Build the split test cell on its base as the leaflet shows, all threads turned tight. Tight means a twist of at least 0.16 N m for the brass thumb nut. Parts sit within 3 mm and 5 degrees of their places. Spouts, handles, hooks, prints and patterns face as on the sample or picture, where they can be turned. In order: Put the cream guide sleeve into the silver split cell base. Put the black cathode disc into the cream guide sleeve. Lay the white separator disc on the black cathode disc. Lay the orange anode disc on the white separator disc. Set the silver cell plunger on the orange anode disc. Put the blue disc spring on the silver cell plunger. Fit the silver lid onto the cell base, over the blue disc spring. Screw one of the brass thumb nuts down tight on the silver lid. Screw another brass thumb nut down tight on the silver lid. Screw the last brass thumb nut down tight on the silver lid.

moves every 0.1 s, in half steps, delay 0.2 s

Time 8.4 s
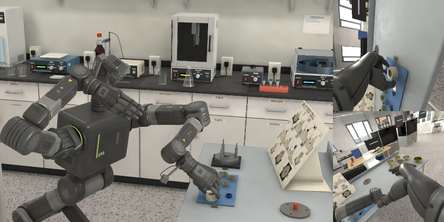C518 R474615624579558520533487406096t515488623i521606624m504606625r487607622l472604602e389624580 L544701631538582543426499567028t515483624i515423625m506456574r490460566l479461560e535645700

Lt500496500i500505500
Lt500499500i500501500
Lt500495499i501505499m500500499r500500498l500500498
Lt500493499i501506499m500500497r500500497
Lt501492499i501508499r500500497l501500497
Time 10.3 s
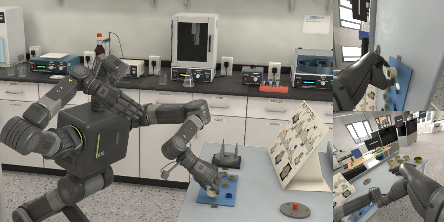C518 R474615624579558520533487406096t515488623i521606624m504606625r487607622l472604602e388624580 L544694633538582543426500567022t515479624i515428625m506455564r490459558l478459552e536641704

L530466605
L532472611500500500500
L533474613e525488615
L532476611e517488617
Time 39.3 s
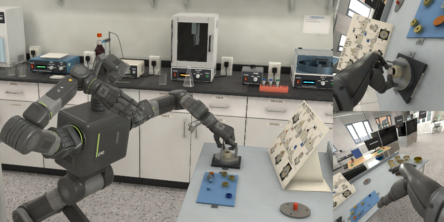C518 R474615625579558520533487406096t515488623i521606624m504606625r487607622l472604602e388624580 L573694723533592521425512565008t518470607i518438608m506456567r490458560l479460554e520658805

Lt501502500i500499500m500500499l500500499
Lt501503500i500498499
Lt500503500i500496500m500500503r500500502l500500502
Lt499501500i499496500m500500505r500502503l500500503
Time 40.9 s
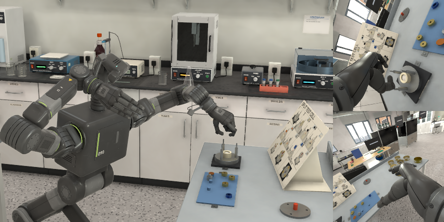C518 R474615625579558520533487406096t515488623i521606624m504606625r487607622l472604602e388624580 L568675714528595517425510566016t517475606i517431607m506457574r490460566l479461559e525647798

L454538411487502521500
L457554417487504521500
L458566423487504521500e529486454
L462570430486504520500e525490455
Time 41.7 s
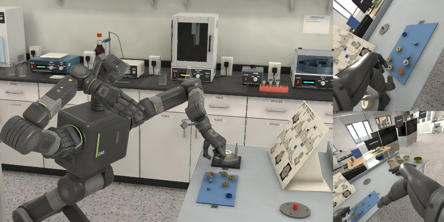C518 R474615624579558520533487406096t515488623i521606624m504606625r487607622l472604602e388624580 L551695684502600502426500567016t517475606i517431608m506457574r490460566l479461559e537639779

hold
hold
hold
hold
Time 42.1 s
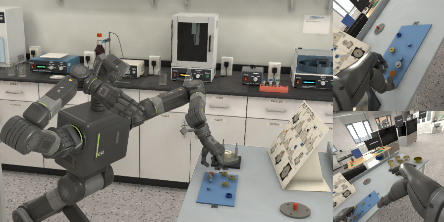C518 R474615624579558520533487406096t515488623i521606624m504606625r487607622l472604602e388624580 L550698682500600500427500568016t517475606i517431608m506457574r490460566l479461559e538640777

hold
hold
L499498503
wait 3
L498504501
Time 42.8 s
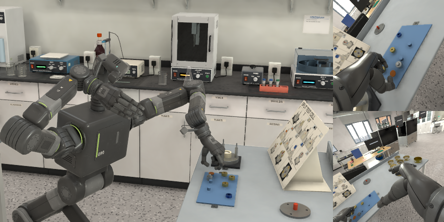C518 R474615624579558520533487406096t515488623i521606624m504606625r487607622l472604602e388624580 L550698682500600500427500568016t517475606i517431608m506457574r490460566l479461559e538640778

L498512501
L498522501
L498528501
L498522501499498498500
L498514501t500497500i500503500
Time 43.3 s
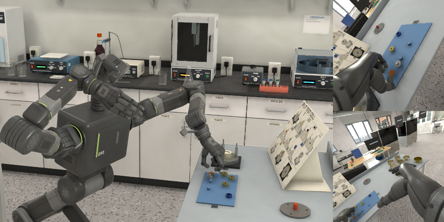C518 R474615624579558520533487406096t515488623i521606624m504606625r487607622l472604602e388624580 L550701682500600500427500568016t517475606i517431608m506457574r490460566l479461559e538642778

L500506500t500495500i500505500
Li500505500
L498500501i501505500
Li501505500
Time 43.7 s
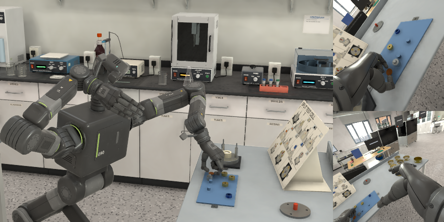C518 R474615624579558520533487406096t515488623i521606624m504606625r487607622l472604602e388624580 L550704682501600500426501567011t517472606i517435608m506457574r490460566l479461559e539643777

Lt500501500i500501500
Lt500500499i500502499r500500499
Lt500498498i500503498m500500497r500500497l500500497
hold
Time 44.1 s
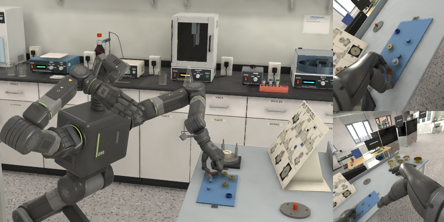C518 R474615624579558520533487406096t515488623i521606624m504606625r487607622l472604602e388624580 L550704682501600500426501567009t517471607i518438608m506457574r490460566l479461559e539643777

Lt501496499i501504499m500500497r500500497
L499496498m500500497r500500497l501499498
L500490500m500500497r500500497l501499498
L500476500t500497498m500500497r500500497l500499498
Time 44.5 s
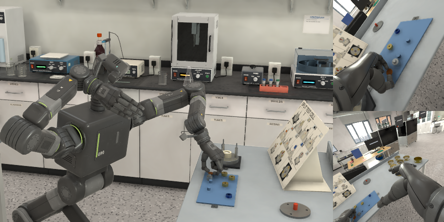C518 R474615624579558520533487406096t515488623i521606624m504606625r487607622l472604602e388624580 L550704683501600500426501567008t518470607i518438608m506457570r490460563l479461556e539643777

L499458503
L503440512502500496500m500500497r500499498l500500498e487476514
L511426526505500493500
L522418545509498488500
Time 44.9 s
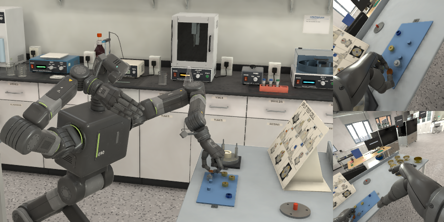C518 R474615624579558520533487406096t515488623i521606624m504606625r487607622l472604602e388624580 L550699683501600500426501567008t518470607i518438609m506456567r490460560l479459554e538640779

L531420563512498484500m500499499r499499499l500499499
L537426576513496479500
L541436583513496479500
L543456586515496478500
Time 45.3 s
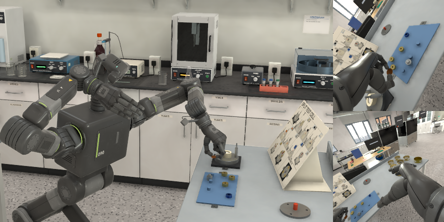C518 R474615624579558520533487406096t515488623i521606624m504606625r487607622l472604602e388624580 L556685692509599505426503567008t518470607i518438609m506456565r490459558l478459552e533639787

L545478590515496478500
L546500591515496478500
L545514587513498479500
L535516570512498484500
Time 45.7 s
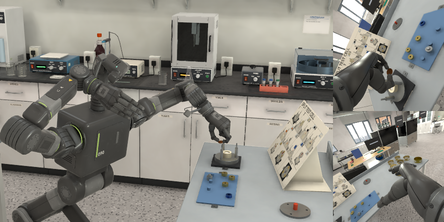C518 R474615624579558520533487406096t515488623i521606624m504606625r487607622l472604602e388624580 L565677709524596515425509565008t518470607i518438609m506456564r490458558l478459552e526647797

L524512549507498489500
L510504522
hold
L499498498502500499500
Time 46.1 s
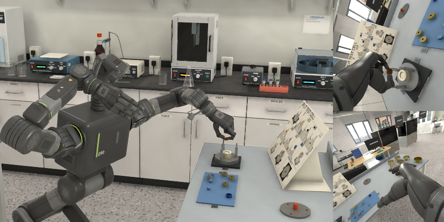C518 R474615625579558520533487406096t515488623i521606624m504606625r487607622l472604602e388624580 L572680722533592521425512565008t518470607i518438609m506456564r490458558l478459552e521654803

hold
hold
hold
hold
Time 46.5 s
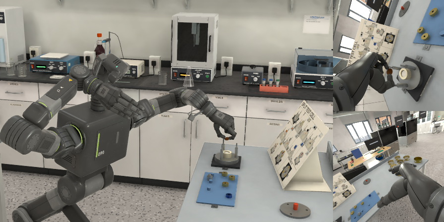C518 R474615625579558520533487406096t515488623i521606624m504606625r487607622l472604602e388624580 L572680722533592521425512565008t518470607i518438609m506456564r490458558l478459552e522654803

hold
L499498498
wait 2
Lt499498499i501505497r500499499
L497498499
L497504499
L499514498
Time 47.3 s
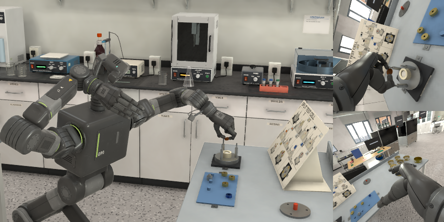C518 R474615625579558520533487406096t515488623i521606624m504606625r487607622l472604602e388624580 L572680722533592521425512565008t518470607i518438608m506456564r490458557l478459552e522654803

L500530500
L500546500
L500552500
L500550500
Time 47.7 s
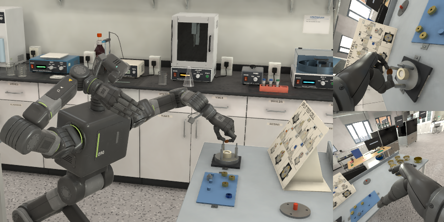C518 R474615625579558520533487406096t515488623i521606624m504606625r487607622l472604602e388624580 L572685722533592521425512565008t518470607i518438608m506456564r490458557l478459552e521656804

L498538501
L497524499
L499512498t500499499i500503499
L499504498t500500499i500501500
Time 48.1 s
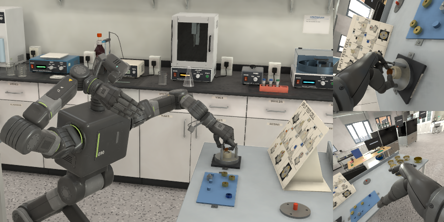C518 R474615625579558520533487406096t515488623i521606624m504606625r487607622l472604602e388624580 L572694722533592522425512565008t518470607i518438608m506456564r490458557l478459552e520657805

Lt500501500i500499500
Lt500502500i500498500
Lt500503501i500497500
Lt500503500i500496500m500501504r500500502l500502502
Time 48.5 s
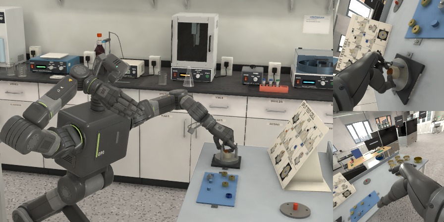C518 R474615625579558520533487406096t515488623i521606624m504606625r487607622l472604602e388624580 L572695722533592521425512565010t518471607i518437608m506456564r490458557l478459552e520657805

Li499497499m500500506r500503504l500501503
Lt499500499m500500506r500502506l500501504
L500490500m500500505r500500504
L500478500m500501504r500500504
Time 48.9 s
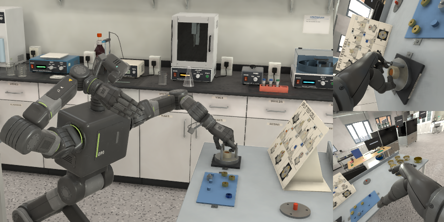C518 R474615625579558520533487406096t515488623i521606624m504606625r487607622l472604602e388624580 L572695722533592521425512565014t518474607i517433608m506456570r490460561l478460555e520657805

L497452499r500500502l501500502
L496428498r500500502
L494412490
L490414478503500501500t500502500i500498500r500500501l500500501e520454475
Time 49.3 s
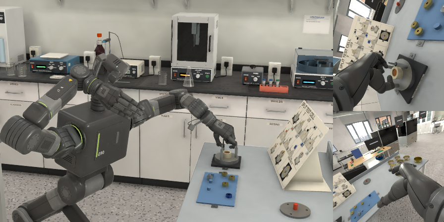C518 R474615625579558520533487406096t515488623i521606624m504606625r487607622l472604602e388624580 L572687722533592521425512565013t517473606i517433607m506457574r490460565l479460558e521656804

L475438452506500499500e532430456
L464466429511498496500
L453498407516496495500l500501501
L449516396516496495500
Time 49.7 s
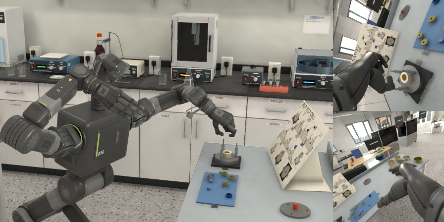C518 R474615625579558520533487406096t515488623i521606624m504606625r487607622l472604602e388624580 L568675714534591525425511565016t517475606i517431607m506457574r490460566l478460559e527644796

L448536394517496497500l501500501
L448548398516498495500e545436354
L451556403516498495500e536452346
L453560407516498495500e526470342
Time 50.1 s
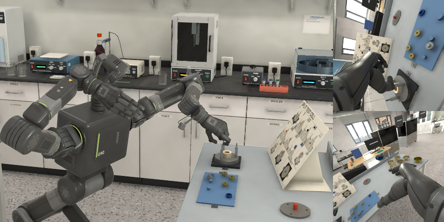C518 R474615624579558520533487406096t515488623i521606624m504606625r487607622l472604602e388624580 L559680695536586536423505564016t517475606i517431607m506457574r490460566l479461560e537629771

L456562412514496496500e518486347
L461556423512498497500
L472544447508498498500
L483530471
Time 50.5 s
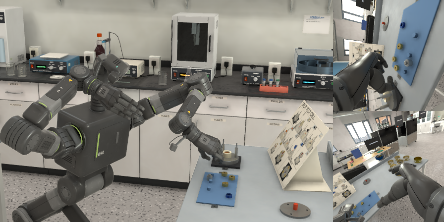C518 R474615624579558520533487406096t515488623i521606624m504606625r487607622l472604602e388624580 L550692678537581545422501563016t517475606i517431607m506457574r490460566l479461560e541625741

L491514489502500499500
hold
hold
hold
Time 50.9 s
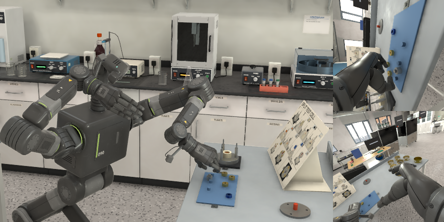C518 R474615624579558520533487406096t515488623i521606624m504606625r487607622l472604602e388624580 L548696674538580547422500562016t517475606i517431607m506457574r490460566l479461560e541627734

hold
hold
L500498504
L501498506
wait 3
